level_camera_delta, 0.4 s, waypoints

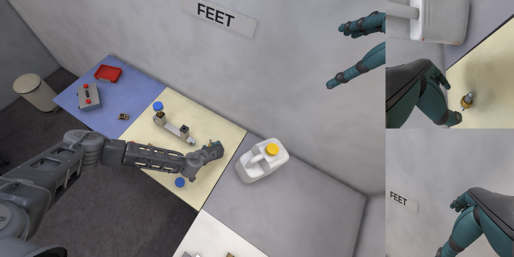R 287 259 296, -29 84 45, 31 -36 88, 96, tips 15 -12 123, 21 106 124, 4 106 125, -13 107 122. L 91 824 337, -4 71 71, -100 1 -6, 33, tips 15 -13 125, 15 -80 125, 6 -43 74, -10 -40 66. Camera 1674, 0 89 46, 100 0 0

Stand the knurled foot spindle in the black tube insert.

R500500500 L500505502500501500501t500500500i500500500m500500500r500500500
